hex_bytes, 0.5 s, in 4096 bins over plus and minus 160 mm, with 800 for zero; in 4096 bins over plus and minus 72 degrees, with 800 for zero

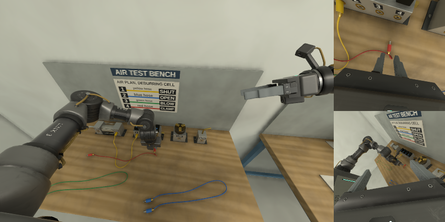R 247 189 296, -85 44 30, 49 41 77, 110. L -86 649 389, 3 98 21, 99 0 -11, 26. Base. Camera 735, 0 66 75, 100 0 0

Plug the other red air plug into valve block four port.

8008008008008008000007F17037D282F80B773C49800800800
